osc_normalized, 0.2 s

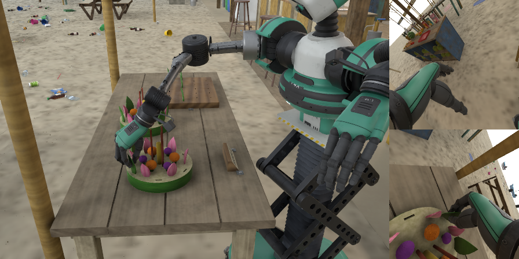R 621 -130 53, -4 -23 -97, 98 18 -8, 3, tips 15 39 125, 24 57 126, 6 57 125, -10 42 59, -21 41 53. L 349 401 281, -1 0 -100, -94 -34 0, 96, tips 15 12 123, 21 -106 124, 4 -106 125, -13 -107 122, -28 -104 102. Base. Camera 797 756 612, -36 -82 -45, -91 40 0

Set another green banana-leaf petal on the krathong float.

[0.001, 0.001, 0.006, 0.000, 0.000, 0.000, 0.99, -0.006, -0.016, 0.004, 0.002, 0.008, 0.003, 0.001, 0.007, 0.004, 0.000, 0.000, 0.000, 0.000, 0.000, 0.000, 0.000, 0.000, 0.000, 0.000, 0.000, 0.000, -1.00, 0.000, 0.000, 0.000, 0.000, 0.000, 0.000, 0.000, 0.000, 0.000, 0.000, 0.000, 0.000, 0.000, 0.000, 0.000, 0.000, 0.000, 0.000]
